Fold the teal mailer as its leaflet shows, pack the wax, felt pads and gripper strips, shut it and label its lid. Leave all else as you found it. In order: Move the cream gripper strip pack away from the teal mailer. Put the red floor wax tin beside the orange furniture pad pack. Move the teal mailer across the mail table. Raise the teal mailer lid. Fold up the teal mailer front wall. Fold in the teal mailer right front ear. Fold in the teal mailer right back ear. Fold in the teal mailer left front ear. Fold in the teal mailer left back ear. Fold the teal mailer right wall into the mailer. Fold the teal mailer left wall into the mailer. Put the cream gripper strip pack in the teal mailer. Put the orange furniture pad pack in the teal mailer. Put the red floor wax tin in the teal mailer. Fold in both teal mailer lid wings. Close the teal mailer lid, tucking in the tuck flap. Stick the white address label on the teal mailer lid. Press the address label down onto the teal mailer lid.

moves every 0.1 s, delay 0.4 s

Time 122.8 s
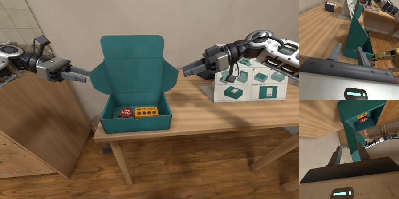C536 R536539347410542508491500400048e617535283 L441543344594534510510502400047e392543269 E493536

R500500501
hold
hold
R486500498502500500500 L513500499502500500500
R472500495504500500500 L526500497503500500500
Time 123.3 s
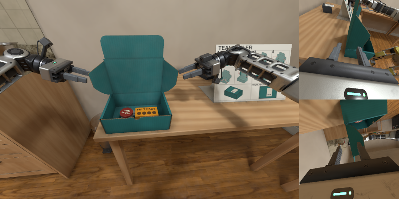C536 R537543353406534491510502401048e610537290 L441543344593534510510503401047e392543269 E493536

R466501491 L531501495503500500500
R469501488502500500504 L530501494501500500504
R471501488 L528501495
R474500491 L527500496500500500500e501501500
R474501495 L527500499e503499503
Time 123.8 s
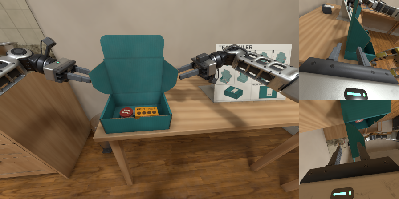C536 R529543352406534492510506401048e609537291 L448543343593534511510506401047e391545268 E493536

R473500497500500500490 L527500501500500500490e506499507
R473500499 L527500504e508499509
R475500502500501500480 L525500506500500500481
R477500506 L522500510
R480499508500500500500 L519500511
